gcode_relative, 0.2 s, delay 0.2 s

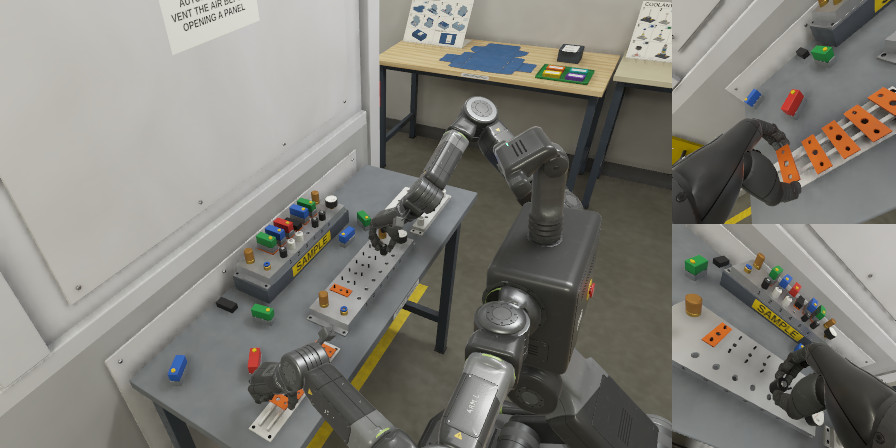R 433 -40 107, 0 -1 -100, 100 -2 0, 13, tips 15 34 124, 24 62 125, 6 61 125, -10 43 56, -22 42 51. L 431 457 43, 0 0 -100, -100 -1 0, 54, tips 15 -12 124, 24 -81 126, 6 -81 125, -10 -43 56, -22 -42 50. Base. Camera -56 893 970, 46 -66 -60, -84 -53 -6

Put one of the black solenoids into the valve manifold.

T1 G91 G1 X0.5 Y46.0 Z-5.2 A0.0 B0.0 C0.0 S0.0
T1 M100 (thumb) 0.0 -1.0 0.1
T2 G91 G1 X0.0 Y0.0 Z0.0 A0.0 B0.0 C0.0 S38.5
